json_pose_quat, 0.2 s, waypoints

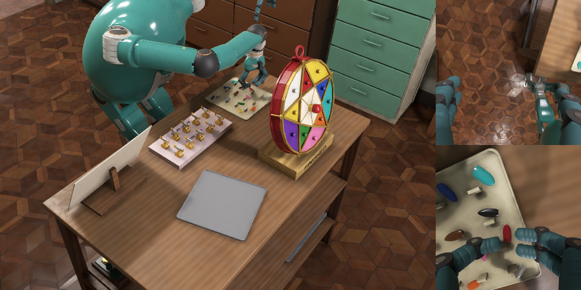R 455 110 25, 0 0 -100, 46 89 0, 17, tips 0 -18 130, 12 16 130, -12 17 131. L 362 379 211, 1 0 -100, 0 -100 0, 126, tips 0 75 145, 12 -74 147, -12 -74 147. Base. Camera 1063 -1255 1090, -35 64 -68, 87 50 2
{"right": {"position": [0.455, 0.110, 0.025], "rotation": [0.003, -0.235, -0.972, -0.001], "gripper": 0.017, "thumb": [0.000, -0.018, 0.130], "index": [0.012, 0.016, 0.130], "middle": [-0.012, 0.017, 0.131]}, "left": {"position": [0.362, 0.379, 0.211], "rotation": [0.001, 1.000, 0.000, 0.004], "gripper": 0.126, "thumb": [0.000, 0.075, 0.145], "index": [0.012, -0.074, 0.147], "middle": [-0.012, -0.074, 0.147]}, "base": [0.000, 0.000, 0.000]}

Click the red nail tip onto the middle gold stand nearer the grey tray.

{"right": {"position": [0.456, 0.108, 0.016], "rotation": [0.003, -0.228, -0.974, -0.001], "middle": [-0.012, 0.016, 0.130]}}
